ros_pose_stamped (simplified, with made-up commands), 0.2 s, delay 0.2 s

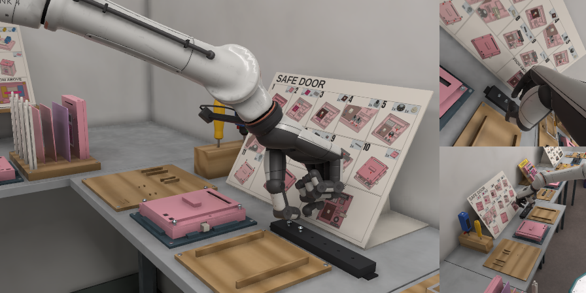R 257 -680 34, -18 -12 -98, 54 -84 0, 0, tips 24 51 155, 25 83 157, 9 61 105, -14 57 94, -30 55 84. Base. Camera -509 -517 362, 97 -2 -25, -2 -100 1
pose: {position: {x: 0.2572, y: -0.6802, z: 0.0339}, orientation: {x: 0.954, y: 0.280, z: -0.105, w: 0.030}}
gripper: {position: 0.0005}
thumb: {thumb_x: 0.0238, thumb_y: 0.0506, thumb_z: 0.1546}
index: {index_x: 0.0254, index_y: 0.0834, index_z: 0.1570}
middle: {middle_x: 0.0091, middle_y: 0.0613, middle_z: 0.1052}
ring: {ring_x: -0.0143, ring_y: 0.0574, ring_z: 0.0936}
little: {little_x: -0.0301, little_y: 0.0554, little_z: 0.0843}
base: {forward: 0.0000, left: 0.0000, turn_left: 0.000}

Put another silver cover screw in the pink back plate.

pose: {position: {x: 0.2594, y: -0.6801, z: 0.0153}, orientation: {x: 0.954, y: 0.281, z: -0.105, w: 0.030}}
gripper: {position: 0.0000}
thumb: {thumb_x: 0.0239, thumb_y: 0.0514, thumb_z: 0.1547}
index: {index_x: 0.0253, index_y: 0.0830, index_z: 0.1568}
middle: {middle_x: 0.0090, middle_y: 0.0615, middle_z: 0.1055}
ring: {ring_x: -0.0143, ring_y: 0.0576, ring_z: 0.0938}
little: {little_x: -0.0296, little_y: 0.0554, little_z: 0.0842}
base: {forward: 0.0001, left: 0.0002, turn_left: 0.000}
